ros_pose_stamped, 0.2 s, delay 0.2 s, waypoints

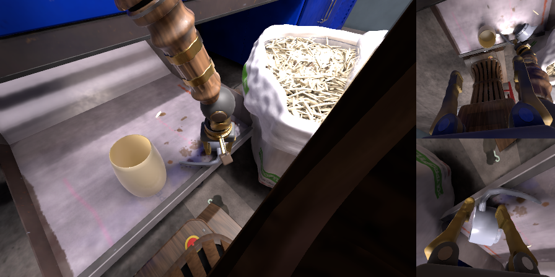R 323 -297 336, 6 -16 -98, 76 65 -6, 44. L 423 -82 754, 0 0 -100, 0 -100 0, 100. Camera 137 -55 755, 44 -46 -77, -71 -70 1
right_pose: {position: {x: 0.3233, y: -0.2974, z: 0.3361}, orientation: {x: 0.415, y: 0.906, z: -0.061, w: 0.064}}
right_gripper: {position: 0.0440}
left_pose: {position: {x: 0.4230, y: -0.0819, z: 0.7537}, orientation: {x: 1.000, y: 0.000, z: -0.001, w: 0.000}}
left_gripper: {position: 0.1000}

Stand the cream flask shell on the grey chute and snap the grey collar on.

right_pose: {position: {x: 0.3248, y: -0.3063, z: 0.2930}, orientation: {x: 0.414, y: 0.905, z: -0.066, w: 0.073}}
left_pose: {position: {x: 0.4229, y: -0.0818, z: 0.7533}, orientation: {x: 1.000, y: 0.000, z: 0.000, w: 0.000}}
